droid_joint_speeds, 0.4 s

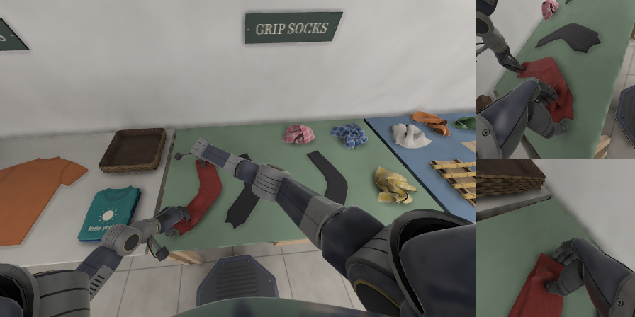R joints -23 59 -54 24 19 -45 45, 635 118 822, 0 0 -100, 98 19 0, 52, tips 15 13 124, 21 81 126, 4 80 125, -13 81 122, -28 83 109. L joints -65 -50 44 116 45 -42 -20, 313 202 822, 0 0 -100, -78 63 -1, 52, tips 15 -13 124, 21 -80 126, 4 -80 125, -12 -81 121, -27 -83 109. Torso joints 638. Base. Camera 108 -7 1492, 61 -7 -79, -12 -99 0

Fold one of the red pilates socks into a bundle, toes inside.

[0.06, 0.00, 0.00, 0.14, -0.01, -0.11, -0.01, 0.46, 0.000, 0.000, 0.000, 0.000, 0.000, 0.000, 0.000, 0.000, 0.000, 0.000, 0.000, 0.000, 0.000, 0.000, 0.000, 0.00, -0.03, 0.06, 0.10, 0.02, -0.09, 0.04, 0.46, 0.000, 0.000, 0.000, 0.000, 0.000, 0.000, 0.000, 0.000, 0.000, 0.000, 0.000, 0.000, 0.000, 0.000, 0.000, 0.000, 0.000, 0.000, 0.000]
